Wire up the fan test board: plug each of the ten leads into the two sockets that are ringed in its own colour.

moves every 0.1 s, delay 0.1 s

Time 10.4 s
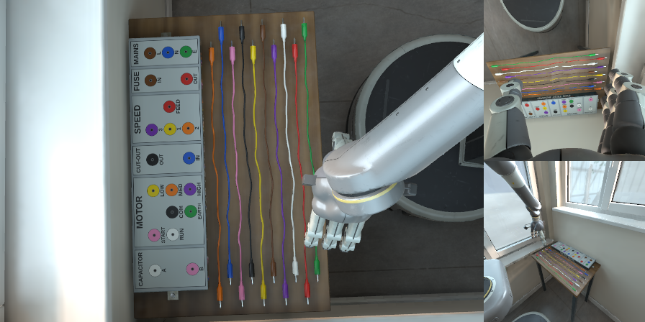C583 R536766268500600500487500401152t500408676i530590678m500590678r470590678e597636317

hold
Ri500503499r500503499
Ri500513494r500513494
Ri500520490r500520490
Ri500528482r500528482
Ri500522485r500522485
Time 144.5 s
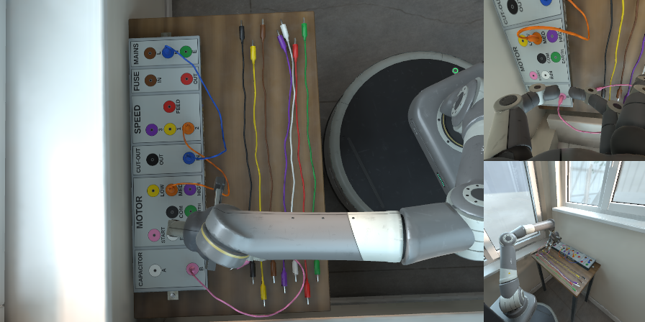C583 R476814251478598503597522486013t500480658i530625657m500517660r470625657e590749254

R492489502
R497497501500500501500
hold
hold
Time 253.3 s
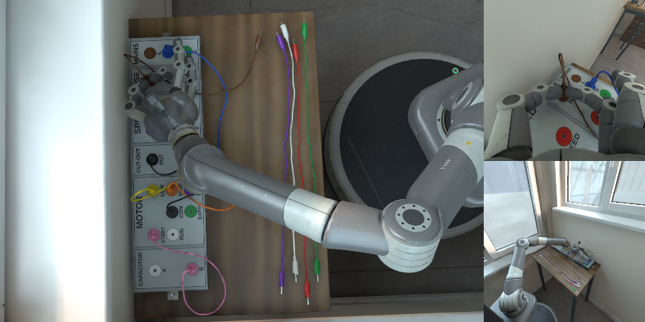C583 R446827334455546577584493554003t500484659i530595677m500511661r470595676e568772249

Rt500517489m500475483
Rt500520486m500471479
R501503500502499499500m500470478
R501504501503499497500t500521485
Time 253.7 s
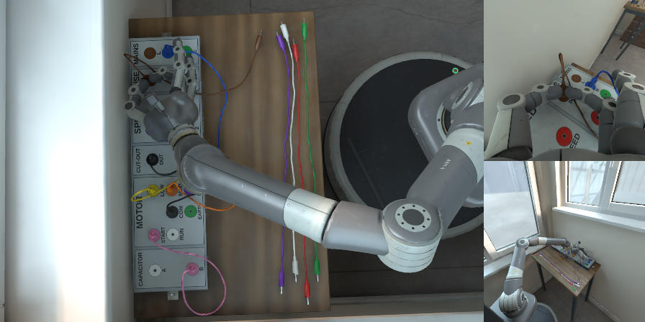C583 R446827334455546577584493554003t500484660i530595677m500511661r470595676e568772249

R501505501503500496500
R502506502502500497500
R503506503502500498500
R503507503
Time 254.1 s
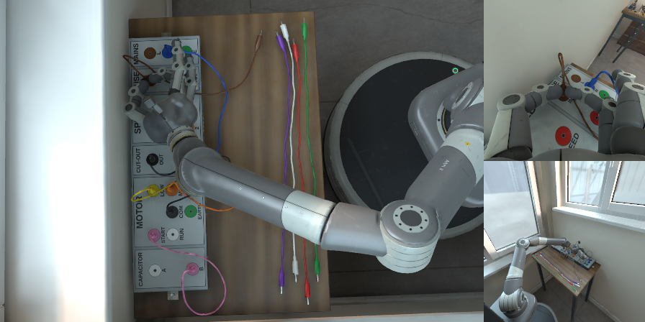C583 R446828334456545578583487554003t500484660i530595677m500511661r470595676e567773248

hold
hold
R500500500500500500500
hold
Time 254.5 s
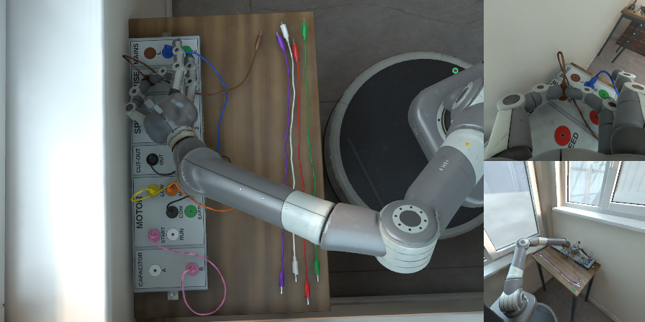C583 R446828333457545578584487553003t500484660i530595677m500511661r470595676e567773249

hold
hold
R500500500500500500500
hold
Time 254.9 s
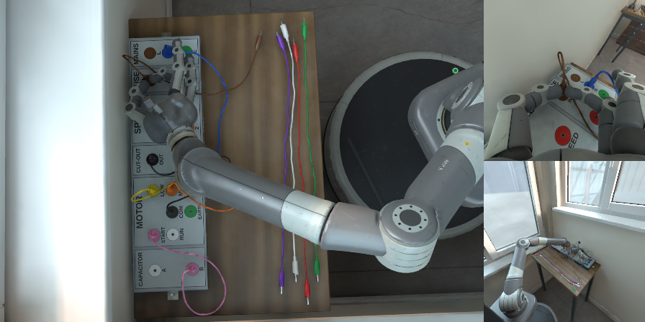C583 R446828333457545578584487554003t500484660i530595677m500511661r470595676e567773249

hold
hold
hold
Rt500520486i500503498m500473481r500502499
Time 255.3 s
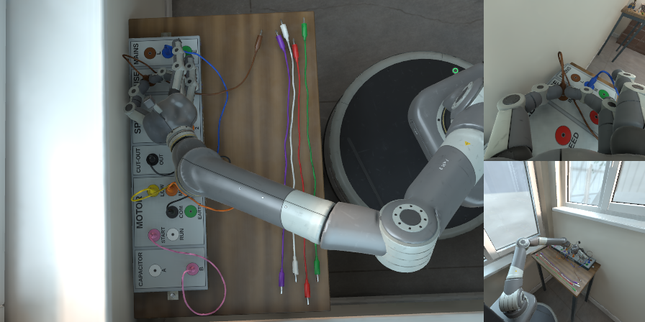C583 R446828333457546578584488554003t500484661i530595677m500510661r470595676e567773249

Rt500511491i500514492m500485489r500514492
Rt500501496i500524486m500501497r500522487
Rt500497498i500521487m500506500
Rt500497497i500516489m500508500r500516489
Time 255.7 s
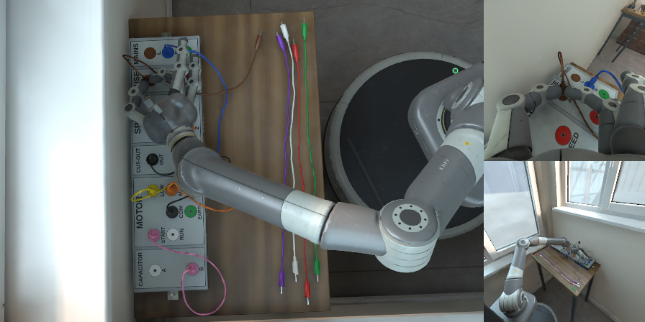C583 R446828333457546578584488554004t500483659i530612667m500511659r470611668e567773249

Rt500497499i500510492r500511491
Rt500499500m500503501
hold
R500501502498499498500m500499500r500504496
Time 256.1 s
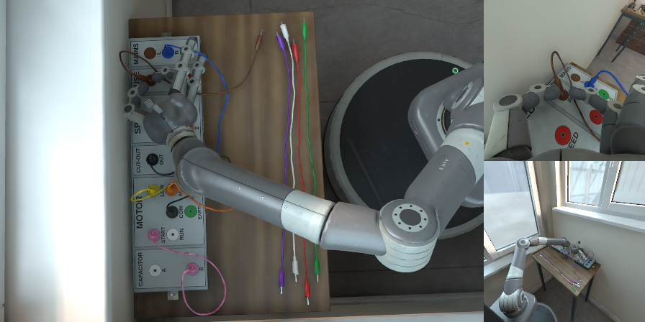C583 R446828333457546578584487553013t500481658i530624658m500518660r470622660e567773249

R500501504494498494500
R500499506491498491500
R499497505489498491500
R498496503488498491500
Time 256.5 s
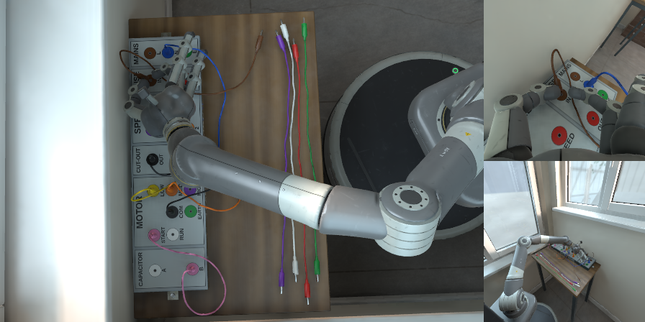C583 R446828335460557572581485557012t500481658i530624658m500517660r470622660e566766256

R498495503488498491500
R498496503491499493500
hold
hold
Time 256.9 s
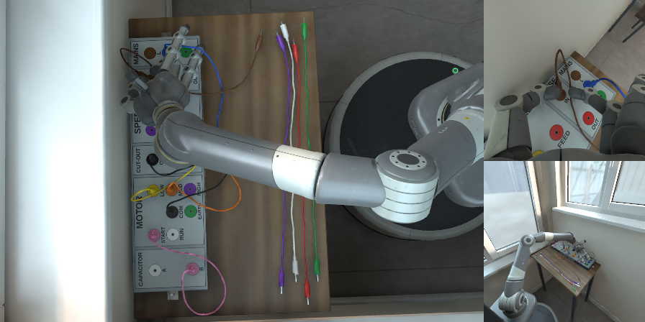C583 R446827336466571562578484560012t500481658i530624658m500517660r470622660e563758269

R500499500
hold
hold
R501500500t500504500m500496500r500503497
Rt500505500m500495500
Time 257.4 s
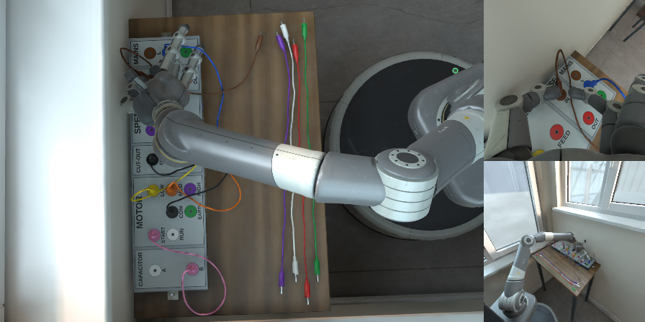C583 R446827336466571562578484560012t500481658i530624658m500517660r470622660e563758270

R501501500m500495500
Rt500504500m500495500
R500503500t500504500m500495500
R500504500t500504500m500495500
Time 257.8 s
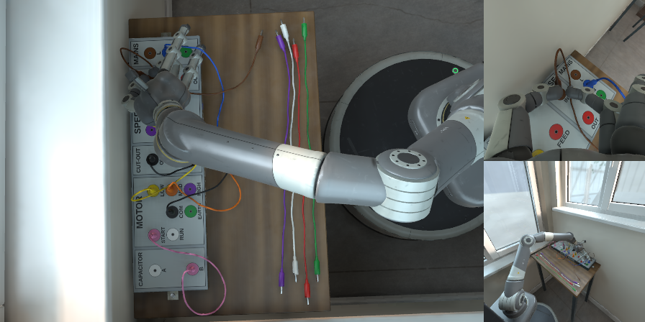C583 R446827336466571562578484560002t500486658i530624658m500511660r470621660e563757270

R500506500t500504500m500495500
R500506500t500504500m500494500
R499506501t500505499m500494499
R499507501t500505499
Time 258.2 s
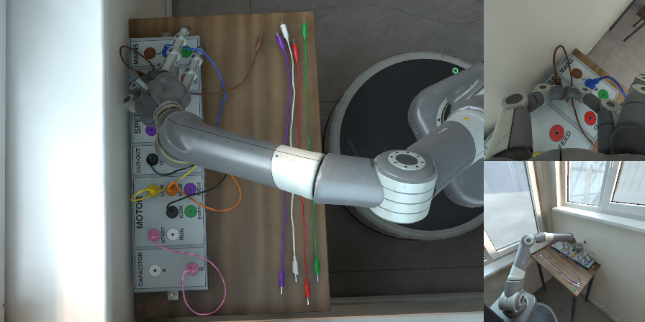C583 R446830336466571562578484560000t500489659i530624658m500508662r470621660e562759269

R500507501t500506499
R500506500t500503497i500501499m500493496
R500504500t500510492i500498501m500482488r500501499
Rt500517487i500495504m500471478r500498502
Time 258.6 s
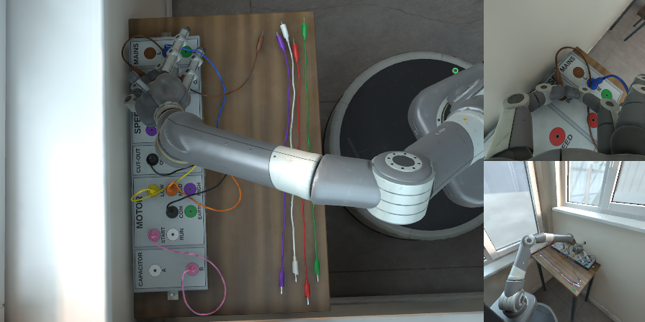C583 R446832336466571562578484560000t500490660i530623658m500508662r470621661e562760269

Rt500523482i500492506m500464469r500494505
Rt500522483i500493505m500465470r500493506
Ri500495504r500492506
Rt500521484i500498501m500466471r500494504
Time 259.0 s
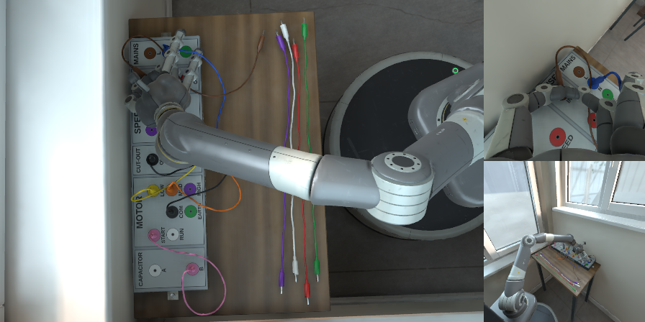C583 R446833336466571562578484560000t500491658i530611668m500506661r470616665e562760269

Ri500499500r500495503
Rr500495503
Rr500493504
Rr500492505
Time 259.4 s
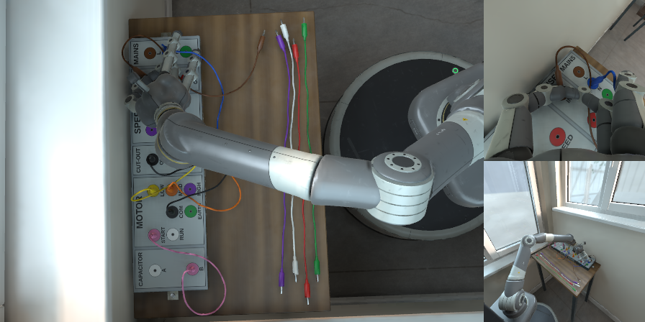C583 R446832336467571562578484560000t500491658i530603673m500506661r470609669e562760269

hold
Ri500505497r500493504
hold
hold
Rr500494503
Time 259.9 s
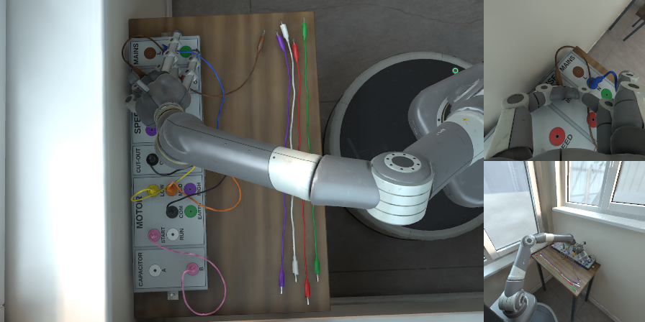C583 R446832336467571562578483560000t500491658i530607671m500506661r470607671e562760269

Rr500493504
hold
Rr500492504
Rr500493504
hold
Rr500493504
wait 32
R500501500
Rt500521485m500466472r500495503
Rt500514489i500504497m500475480r500501500
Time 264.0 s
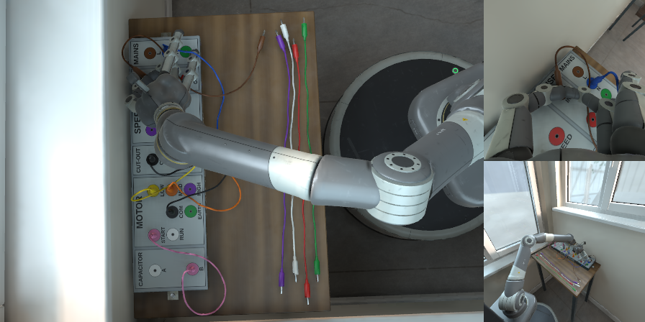C583 R446832336467571563578483560000t500491658i530608670m500506661r470605672e562760269

Rt500500497i500505496m500494493r500510493
Rt500491500i500511491m500509499r500512492
Rt500490501i500513490m500511500r500512492
Rt500492501i500514489r500514489
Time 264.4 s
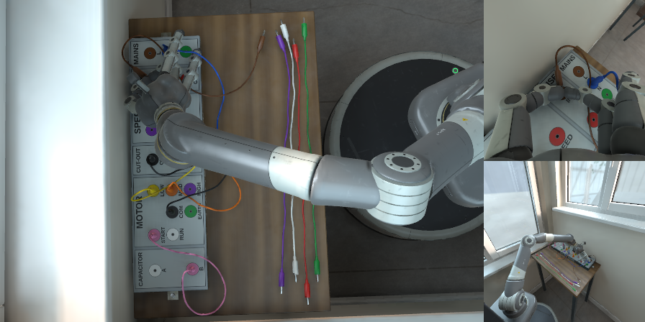C583 R446833336467571562578484560000t500487657i530611668m500510659r470615665e562760269

Ri500510492r500507494
Ri500506495
Ri500503497r500503497
Rr500503497
R500499500t500499501i500502498m500501500
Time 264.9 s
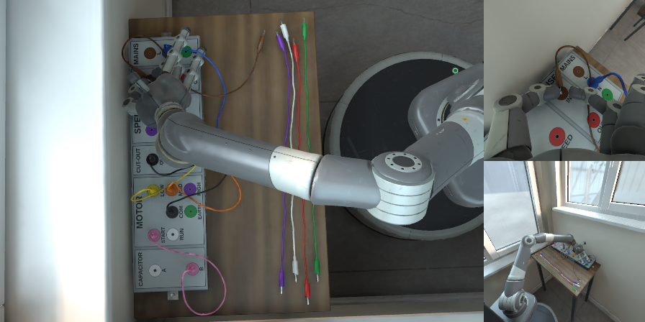C583 R446832336466571562578484560013t500481657i530623659m500517660r470622659e562759269

R500491500499499500500t500499500i500504496r500504496
R499484501498497499500t500499500i500504496
R498485503495492497500
R495490505492488496500i500504496
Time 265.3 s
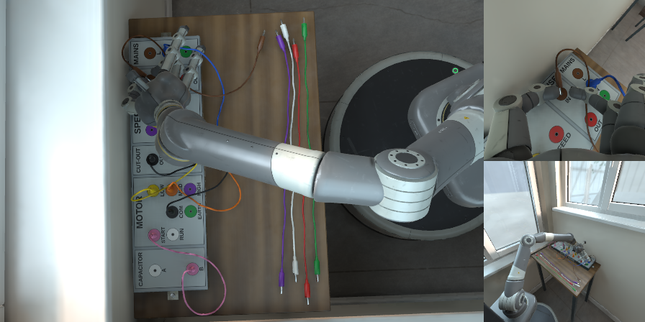C583 R446828336465573559576485564015t500480658i530622659m500518660r470622660e563755273

R494492506491487496500
R494493505492486497500
R495493504492486498500
R496493504491486498500
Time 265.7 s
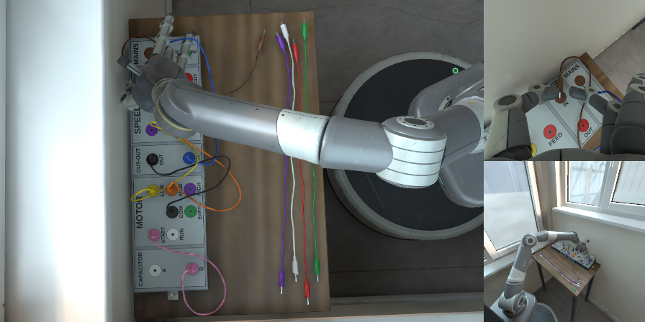C583 R443825338460580544562489577015t500479658i530622660m500518660r470622660e565749284

R495492505491485498500r500505496
R494492505492485498500
R494494504494489499500r500503497
R496498503496494500500
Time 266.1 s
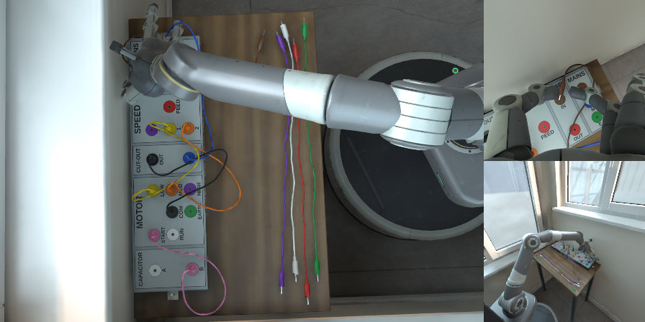C583 R441822339455586525544497590015t500479658i530622660m500518660r470624657e566744298

R498499501
hold
hold
hold
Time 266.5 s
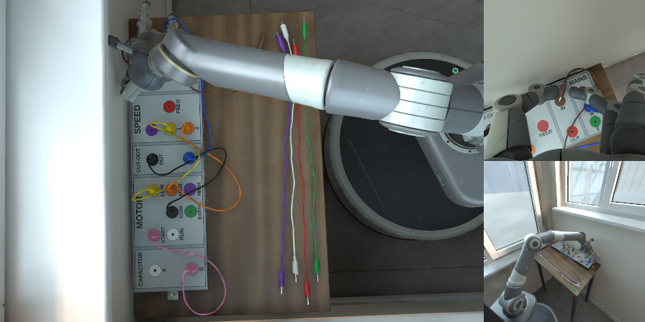C583 R440822340454587519539500592015t500479658i530622660m500518660r470625657e566743302

hold
hold
R500508500500499500500
R500516500
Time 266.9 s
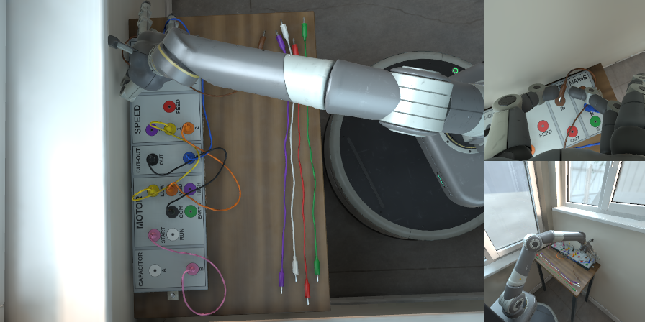C583 R440822340454586519539500592015t500479658i530622660m500518660r470625657e565743302

R500520500500499500500
R500520499
R501517500
R500513500r500499501
